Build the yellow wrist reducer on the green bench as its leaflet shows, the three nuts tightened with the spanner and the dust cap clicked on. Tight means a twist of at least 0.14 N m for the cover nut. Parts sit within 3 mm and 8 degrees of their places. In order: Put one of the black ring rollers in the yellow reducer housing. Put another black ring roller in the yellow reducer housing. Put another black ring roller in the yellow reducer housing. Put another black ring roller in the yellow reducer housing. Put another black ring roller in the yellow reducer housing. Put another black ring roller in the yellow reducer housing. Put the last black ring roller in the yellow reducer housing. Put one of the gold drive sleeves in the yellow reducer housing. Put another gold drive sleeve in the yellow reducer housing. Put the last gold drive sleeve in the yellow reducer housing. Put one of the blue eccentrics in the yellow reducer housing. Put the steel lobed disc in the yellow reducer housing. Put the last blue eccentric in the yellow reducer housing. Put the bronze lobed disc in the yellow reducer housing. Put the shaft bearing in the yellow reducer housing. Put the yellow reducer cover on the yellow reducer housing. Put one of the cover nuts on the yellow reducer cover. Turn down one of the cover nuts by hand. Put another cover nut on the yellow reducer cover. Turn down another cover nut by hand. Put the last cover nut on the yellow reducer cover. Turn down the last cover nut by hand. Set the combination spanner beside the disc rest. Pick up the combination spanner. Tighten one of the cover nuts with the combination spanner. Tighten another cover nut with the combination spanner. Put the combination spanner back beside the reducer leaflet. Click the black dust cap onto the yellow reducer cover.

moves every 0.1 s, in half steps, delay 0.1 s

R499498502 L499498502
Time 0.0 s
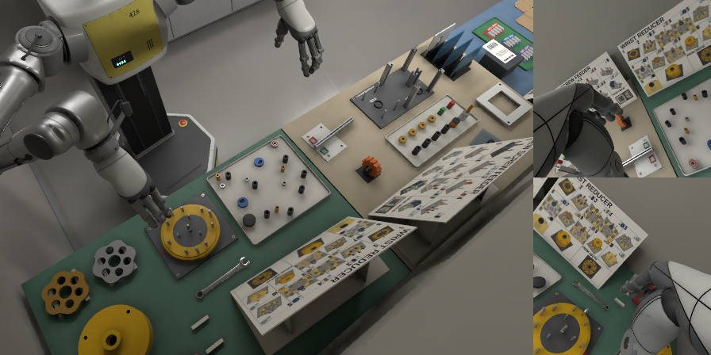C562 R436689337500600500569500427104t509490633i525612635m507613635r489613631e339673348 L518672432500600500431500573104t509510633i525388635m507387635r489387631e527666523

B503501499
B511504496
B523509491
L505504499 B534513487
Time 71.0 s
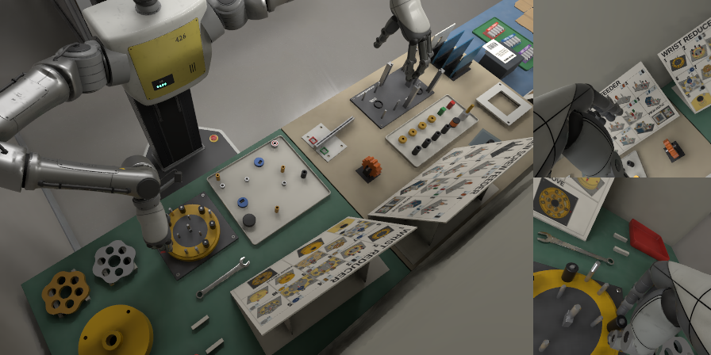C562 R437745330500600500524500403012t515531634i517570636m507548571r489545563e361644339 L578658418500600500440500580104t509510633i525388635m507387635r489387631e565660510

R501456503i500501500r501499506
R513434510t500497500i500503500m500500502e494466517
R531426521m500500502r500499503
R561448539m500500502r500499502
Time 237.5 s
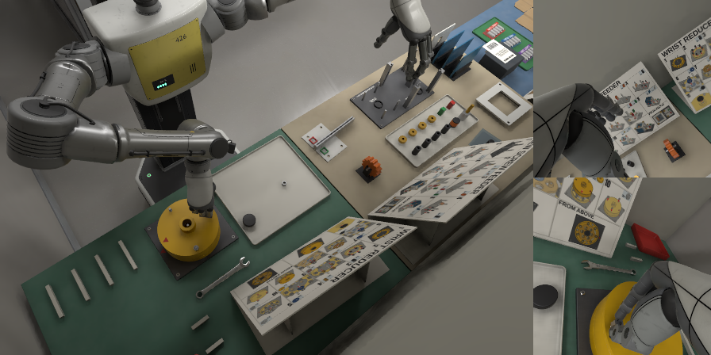C562 R464737350500600501503500400002t516538634i518562635m507548568r489546561e401635344 L578658418500600500440500580104t509510633i525388635m507387635r489387631e565660510

R493500500i499501500
R488502500t500499500i500501500
R486502501
R484502500
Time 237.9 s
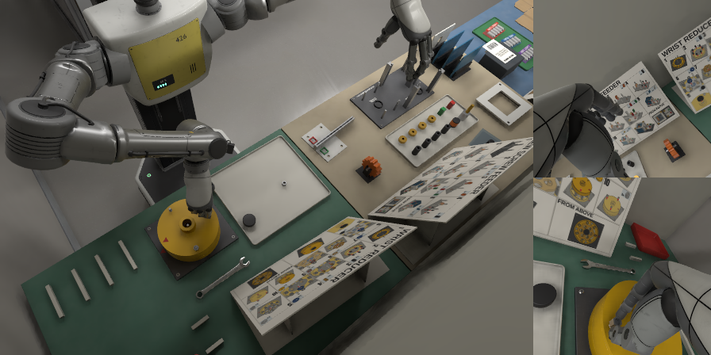C562 R463738350500600501503501400004t516536634i517564635m507548568r489546561e401636344 L578658418500600500440500580104t509510633i525388635m507387635r489387631e565660510

R486502501497500501500
R490500501i500501500m500499503r500499503
R495500501m500499505r500499506
Rm500497506r500499506
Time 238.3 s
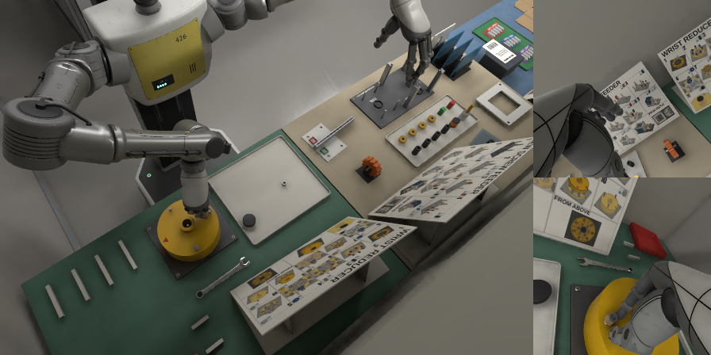C562 R461738350500600499503499400004t516536634i517565635m507547570r489545564e400636343 L578658418500600500440500580104t509510633i525388635m507387635r489387631e565660510

Rm499500507r500499506
Rt500499500r500499505
R497498493m499501504
R498498485503500499500
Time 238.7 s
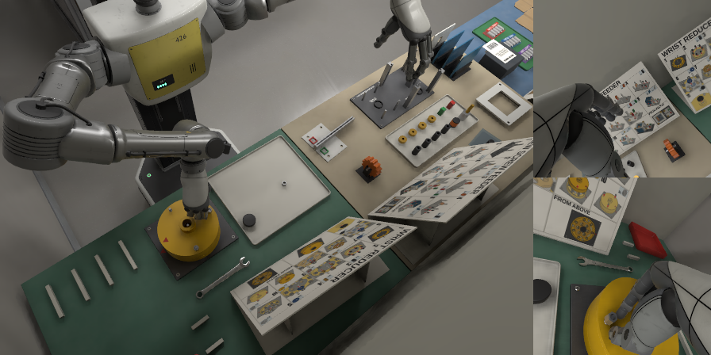C562 R461738350500600499503499400004t516536634i517565635m507547577r489544570e400636343 L578658418500600500440500580104t509510633i525388635m507387635r489387631e565660510

R514498485m500500502
R536498494m500500502
R538498514t500502500
R523500532
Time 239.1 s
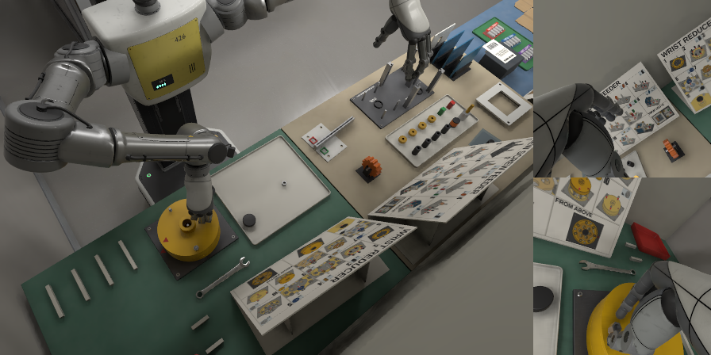C562 R466738349500600501503501400008t515532635i517565635m507547580r489544571e403637343 L578658418500600500440500580104t509510633i525388635m507387635r489387631e565660510

R487500529t501505500
R457498514t500501500e479490499
R455496489i499500500
R470498472
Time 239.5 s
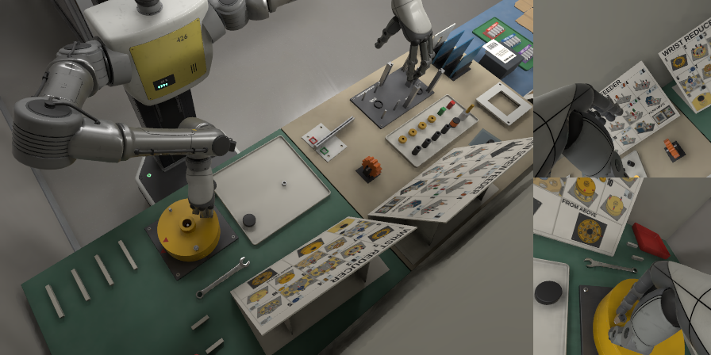C562 R463738352500600500503500400007t516536634i517570636m506547580r489544571e403636344 L579659418500600500440500580104t509510633i525388635m507387635r489387631e565660510

R508500472
R541500487
R540500510
R522498530
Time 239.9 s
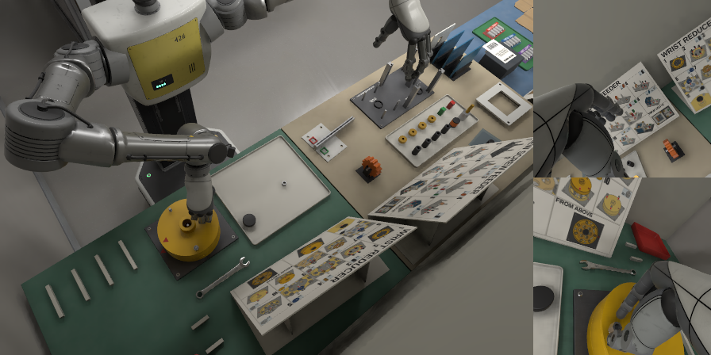C562 R466738349500600501503501400008t515532635i517566636m507547580r489544571e403637344 L578658418500600500440500580104t509510633i525388635m507387635r489387631e565660510

R486498531t501505499
R456496515t500501500
R455498489
R471500471
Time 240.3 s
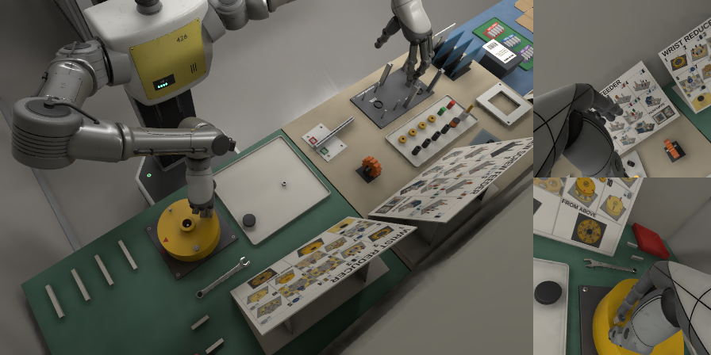C562 R463738352500600500503500400007t516536634i516570636m506547580r489544571e403636344 L579658418500600500440500580104t509510633i525388635m507387635r489387631e565660510

R508498472
R541500487
R541500513e545502511
R521498531
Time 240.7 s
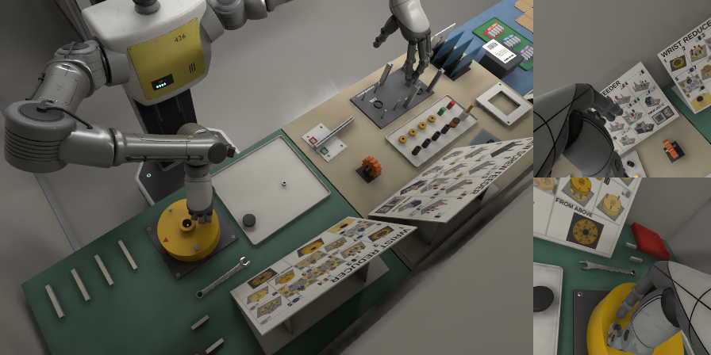C562 R465738348500600501503501400011t515529636i517566636m507547580r489544571e401637343 L578658418500600500440500580104t509510633i525388635m507387635r489387631e565660510

R484498530t501505499
R456498515t500501500
R455498489
R473500472
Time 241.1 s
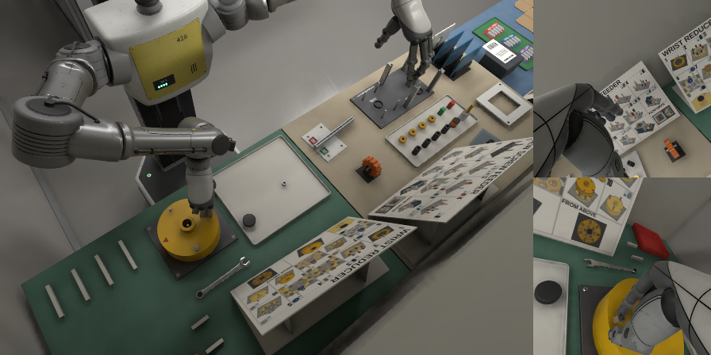C562 R462738352500600500503500400006t516535635i516568636m507547580r489544571e400635344 L578658418500600500440500580104t509510633i525388635m507387635r489387631e565660510

R509500470
R539500486
R539498512
R521498531t501507498
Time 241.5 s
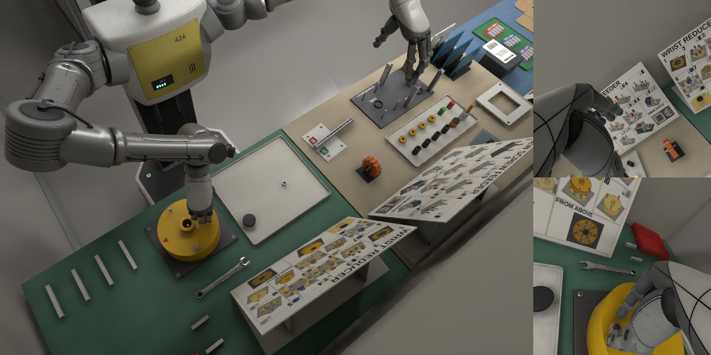C562 R466738349500600501503501400009t515532635i517566636m507547580r489544571e403637344 L578658418500600500440500580104t509510633i525388635m507387635r489387631e565660510

R487498529
R457498514
R455498489t500499500
R471500471i500495499e472500492
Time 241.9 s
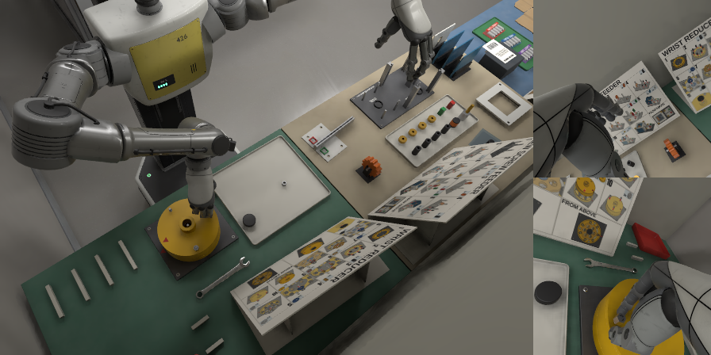C562 R462738351500600500503500400005t516536634i516568636m507547580r489544571e400636343 L578658418500600500440500580104t509510633i525388635m507387635r489387631e565660510

R508498472
R539500489
R541500513
R522498530t501506499
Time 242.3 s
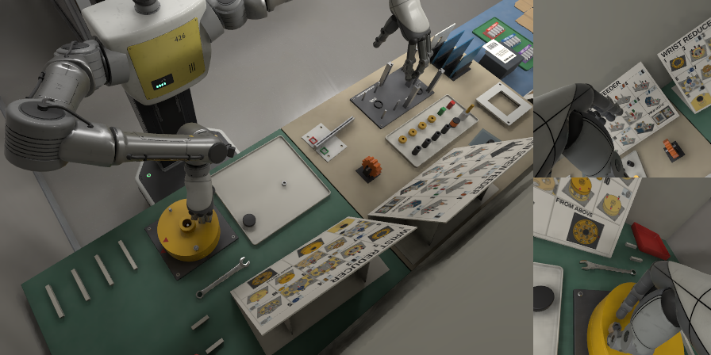C562 R465738348500600501503501400010t515530635i517566636m507547580r489544571e401636343 L578658418500600500440500580104t509510633i525388635m507387635r489387631e565660510

R485498528t501504500
R454498514
R454498491
R473500472t500499500
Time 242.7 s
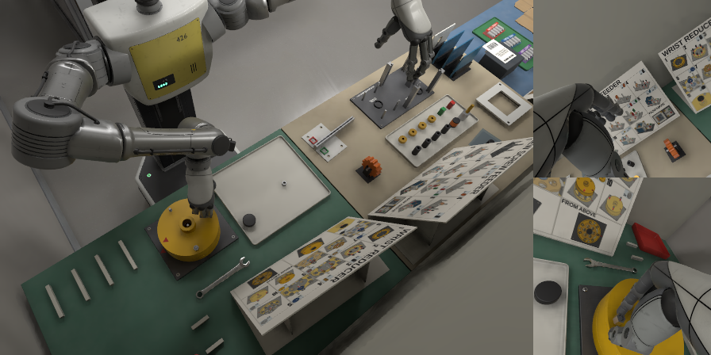C562 R463738352500600500503500400007t516536635i516570637m507547580r489544571e403636344 L579658418500600500440500580104t509510633i525388635m507387635r489387631e565660510

R510498471t500499500
R541500487
R539500512
R521498531t501507499e537496513
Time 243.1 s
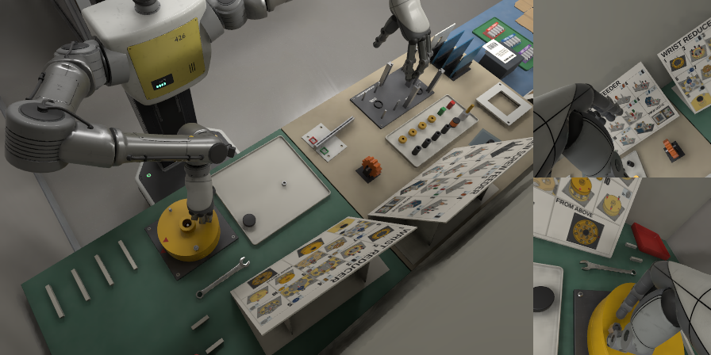C562 R465738348500600501503501400011t515529635i517566636m507547580r489544571e401637343 L578658418500600500440500580104t509510633i525388635m507387635r489387631e565660510

R484498530t501505499
R454496514t500501500
R455498489
R473500472
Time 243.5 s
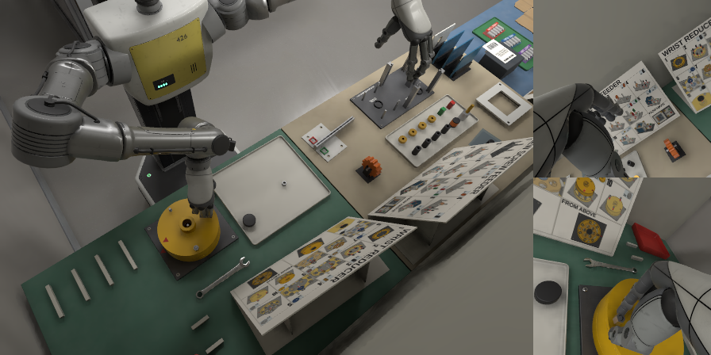C562 R463738352500600500503500400007t516536635i516570637m507547580r489544571e403635344 L579658418500600500440500580104t509510633i525388635m507387635r489387631e565660510

R509500473
R541500487
R539500512
R519498530t501507498
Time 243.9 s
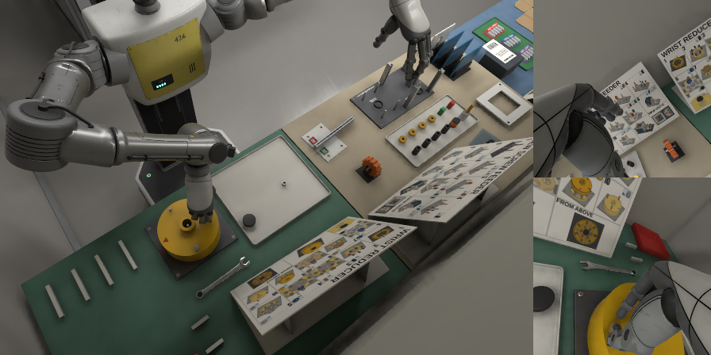C562 R466738349500600501503501400008t515532635i517566636m507547580r489544571e403637344 L578658418500600500440500580104t509510633i525388635m507387635r489387631e565660510

R484498530
R455496513t500501500
R455498489
R473500472
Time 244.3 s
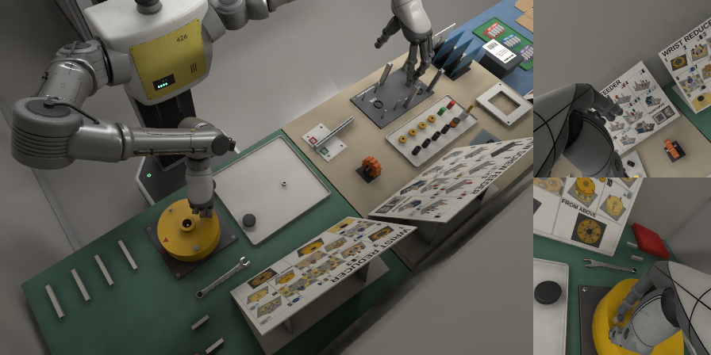C562 R462738351500600500503500400006t516536634i517568636m507547580r489544571e400636343 L578658418500600500440500580104t509510633i525388635m507387635r489387631e565660510

R509500473e501504498
R541500487
R540498510
R520498529t501506498
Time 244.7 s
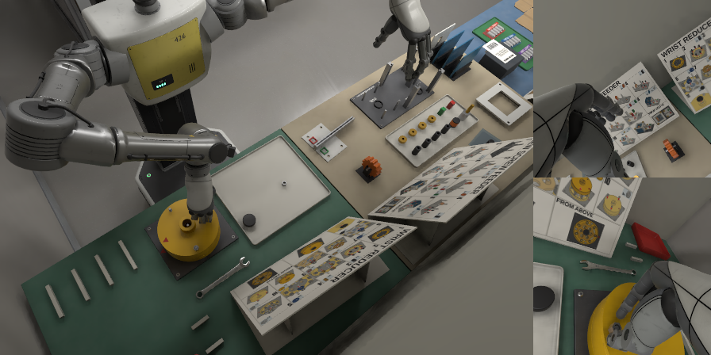C562 R466738348500600501503501400010t515530636i517566636m507547580r489544571e401636343 L578658418500600500440500580104t509510633i525388635m507387635r489387631e565660510

R484498530t501504499
R456498515t500501500
R455498489
R473500472
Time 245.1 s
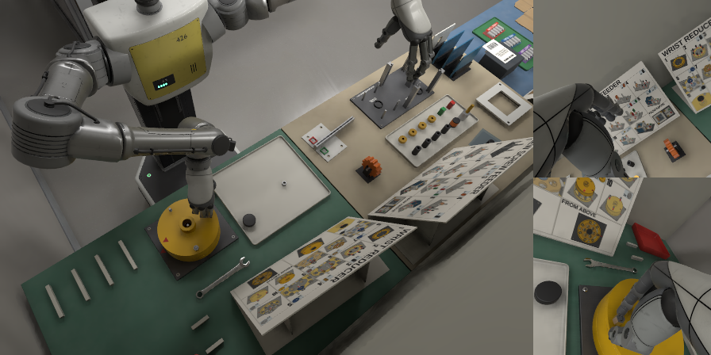C562 R462738351500600500503500400006t516536635i516568636m507547580r489544571e400635343 L578658418500600500440500580104t509510633i525388635m507387635r489387631e565660510

R508500472i500497499
R538500488i500499500
R539498512t500501499
R522498530i500501500
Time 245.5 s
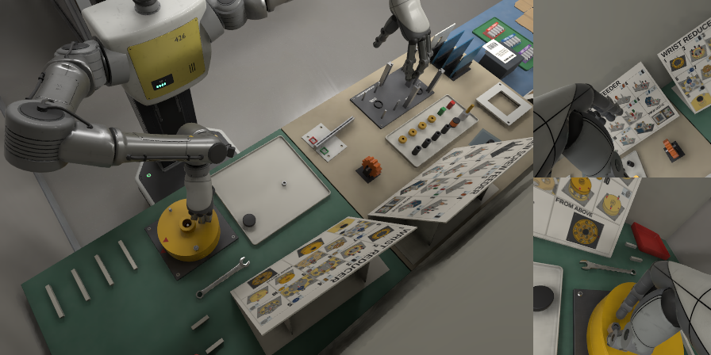C562 R465738348500600501503501400010t515530636i517565636m507547580r489544571e401637343 L578658418500600500440500580104t509510633i525388635m507387635r489387631e565660510

R487498529t501505499e512492507
R456498515t500501500
R455498489
R471500471t500499500i500494499
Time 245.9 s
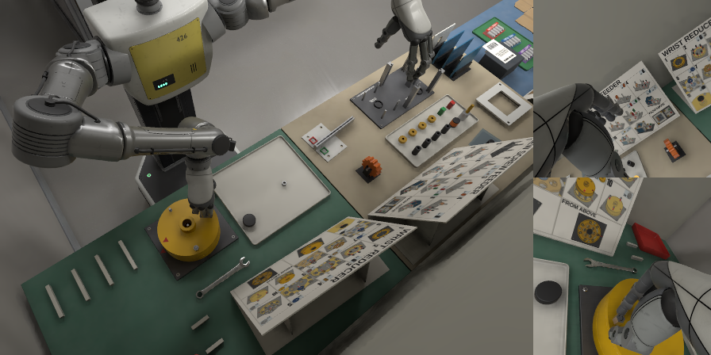C562 R463738352500600500503500400007t516536634i517571636m506547580r489544571e403635344 L579658418500600500440500580104t509510633i525388635m507387635r489387631e565660510

R508500472
R541500487i500499500
R542498511
R522498530t501507499
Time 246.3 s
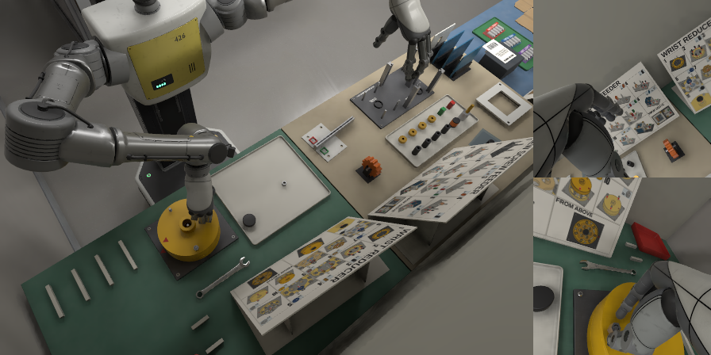C562 R465738348500600501503501400011t515529635i517565636m507547580r489544571e401636343 L578658418500600500440500580104t509510633i525388635m507387635r489387631e565660510

R484498530
R456498515t500501500
R454498503
R470500503
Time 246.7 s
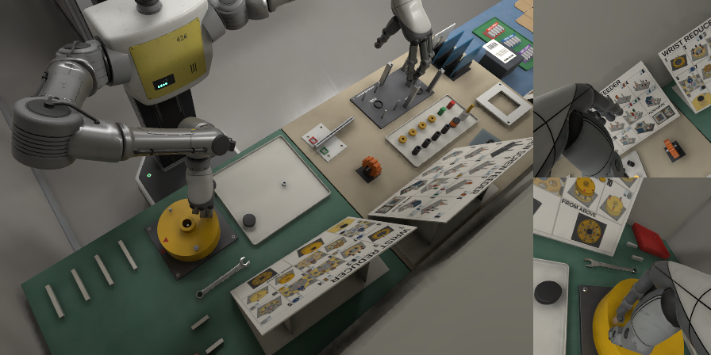C562 R463738352500600500503500400007t516536634i517571637m506547580r489544571e403636344 L579658418500600500440500580104t509510633i525388635m507387635r489387631e565660510

Ri500495499
Ri500499499
hold
Ri500501500
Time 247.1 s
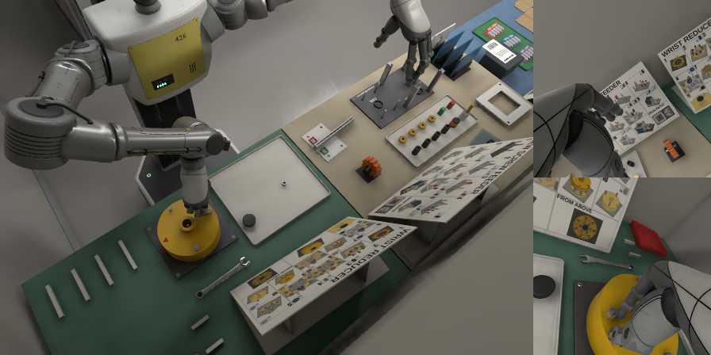C562 R461738353500600501503501400004t516536634i517565635m506547580r489544571e401635343 L578658418500600500440500580104t509510633i525388635m507387635r489387631e565660510

R497498493
R497498477
R505500468e492502498
R527500479
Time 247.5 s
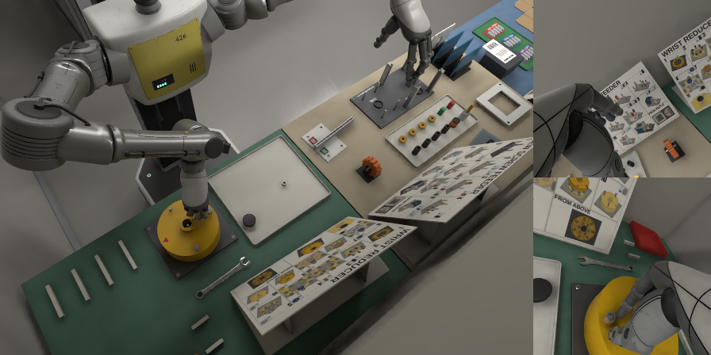C562 R461738349500600501503501400005t516535634i517566635m506547580r489544571e399636343 L578658418500600500440500580104t509510633i525388635m507387635r489387631e565660510

R540498499
R531498521
R504498533t501507498
R469498524t501503499
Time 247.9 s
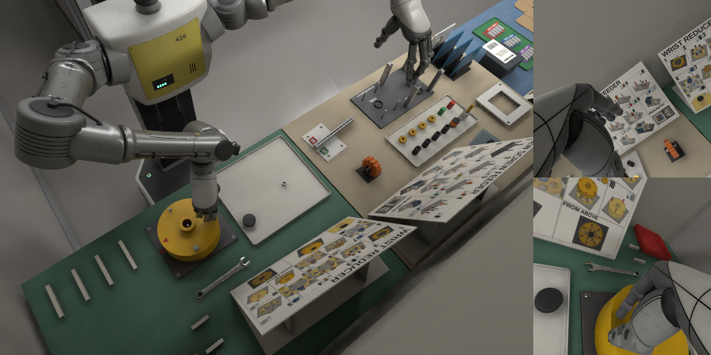C562 R467738352500600501503501400005t516535634i517566635m506547580r489544571e405636345 L579658418500600500440500580104t509510633i525388635m507387635r489387631e565660510

R451498503t500501500
R461500479t500499501
R490500470i500495499
R525500478
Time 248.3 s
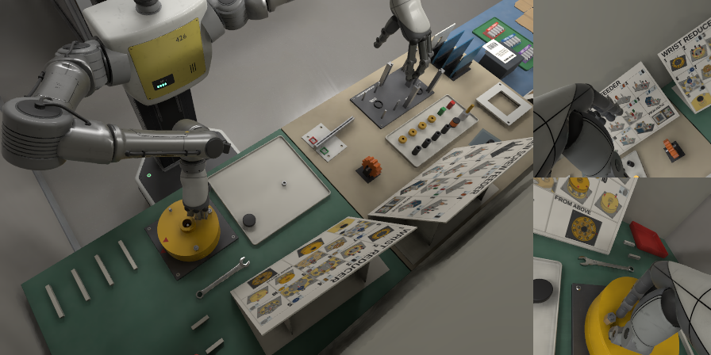C562 R461738350500600500503500400005t516536634i517567636m507547580r489544571e400635343 L578658418500600500440500580104t509510633i525388635m507387635r489387631e565660510

R543500498
R533498522
R504498533t501507498i499501500
R469498524t500502499
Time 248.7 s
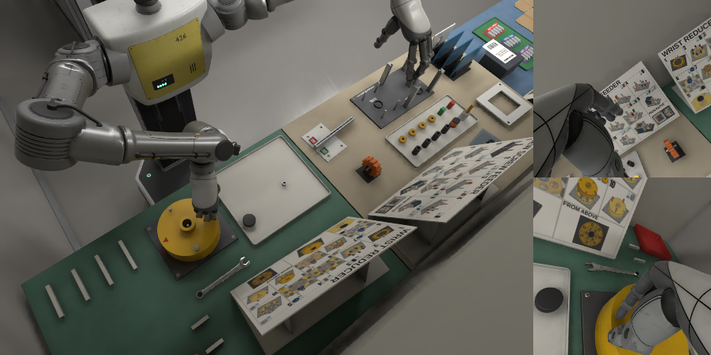C562 R467738352500600501503501400005t516535635i517565635m507547580r489544571e405636344 L579659418500600500440500580104t509510633i525388635m507387635r489387631e565660510

R452496502e472492497
R461500479i500497499e466496494
R490498470i501495499
R525500478i500498500
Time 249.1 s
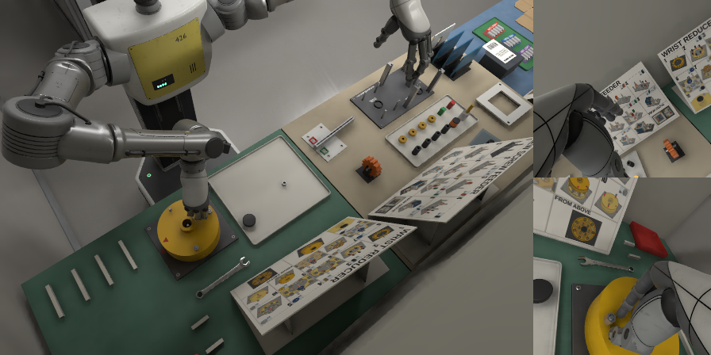C562 R461738349500600501503501400005t516536634i517566635m507547580r489544571e399635343 L578658418500600500440500580104t509510633i525388635m507387635r489387631e565660510

R543500498
R533498522
R505498531t501507499
R469498524t500502500i500501500
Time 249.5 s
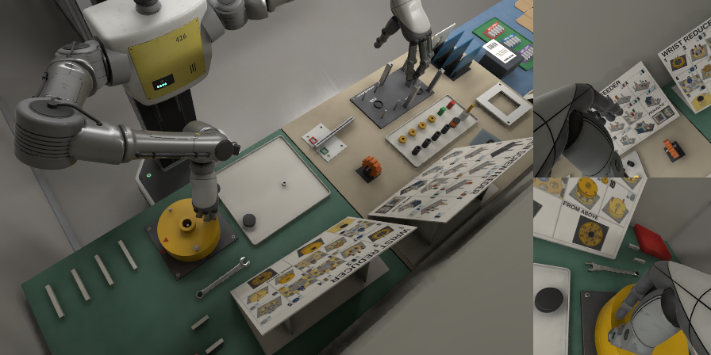C562 R467738351500600501503501400005t516534634i517565636m507547580r489544571e404636344 L579658418500600500440500580104t509510633i525388635m507387635r489387631e565660510

R451498503
R461500479i500497499
R491498469i500494499
R527500479i500498500
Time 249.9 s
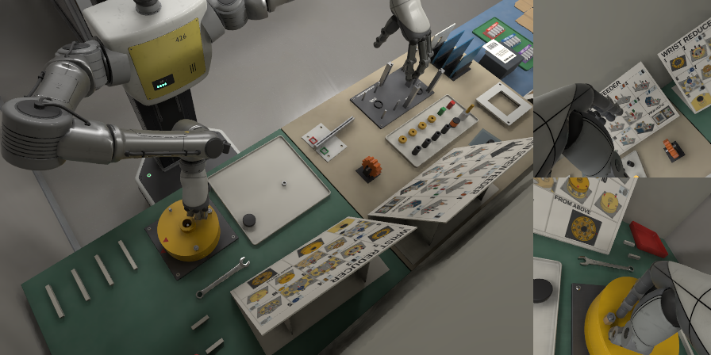C562 R461738349500600501503501400005t516536635i517566636m507547580r489544571e399636343 L578658418500600500440500580104t509510633i525388635m507387635r489387631e565660510

R542500500
R531498521i500501500
R505498531t501507498e526494511
R469498524t501502499
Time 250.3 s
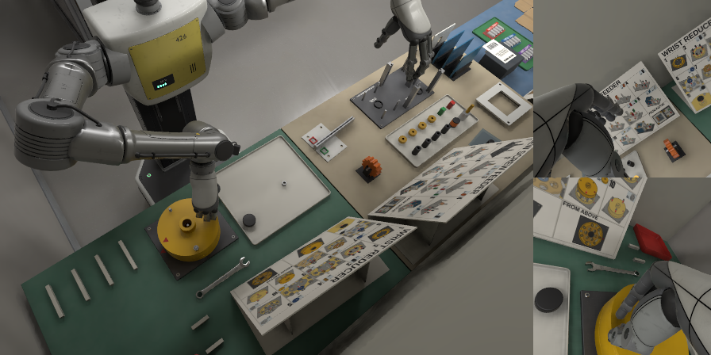C562 R467738351500600501503501400005t516535635i517566636m507547580r489544571e404637344 L579658418500600500440500580104t509510633i525388635m507387635r489387631e565660510

R451498503
R461500479t500499500i500496499
R491498469i500494499
R527500479i500498500
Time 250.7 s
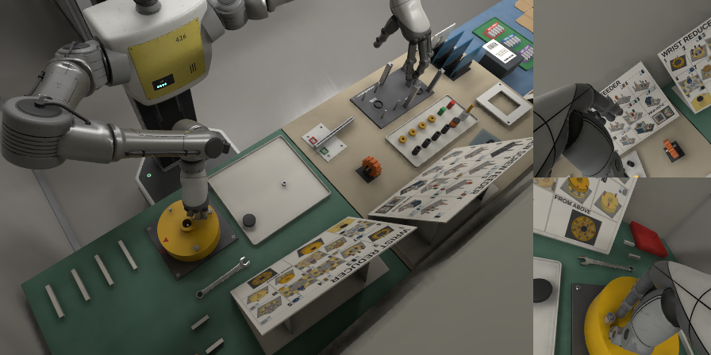C562 R461738350500600500503500400005t516536634i517566636m507547580r489544571e400635344 L578658418500600500440500580104t509510633i525388635m507387635r489387631e565660510

R543500498
R531498521i500501500
R504498533t501507499
R469498524t500502500
